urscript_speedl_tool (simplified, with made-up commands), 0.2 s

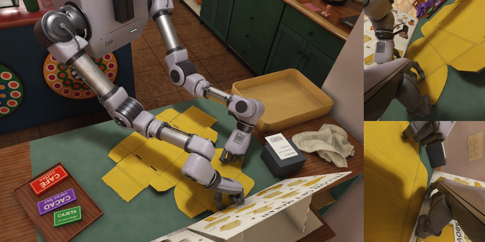R 217 877 447, 26 84 -48, 89 -2 45, 23, tips 16 20 108, 23 73 110, 5 44 74, -11 40 66, -27 37 59. L 239 887 658, 8 100 -4, 59 -1 81, 24, tips 15 -19 108, 23 -72 108, 5 -43 75, -11 -40 66, -27 -38 60. Base. Camera 888, 4 72 69, 100 -5 0

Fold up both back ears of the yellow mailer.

right: speedl(in_tool([-0.042, 0.017, 0.023, 0.00, 0.00, 0.00]), a=5)
right: rq_move(194)
right: set_thumb([0.000, 0.000, 0.000])
right: set_index([0.000, 0.000, 0.000])
right: set_middle([0.000, 0.000, 0.000])
right: set_ring([0.000, 0.000, 0.000])
right: set_little([0.000, 0.000, 0.000])
left: speedl(in_tool([-0.001, 0.002, 0.000, 0.01, 0.01, -0.05]), a=5)
left: rq_move(191)
left: set_thumb([0.000, 0.000, 0.000])
left: set_index([0.000, 0.000, 0.000])
left: set_middle([0.000, 0.000, 0.000])
left: set_ring([0.000, 0.000, 0.000])
left: set_little([0.000, 0.000, 0.000])
set_base([0.000, 0.000, 0.00])
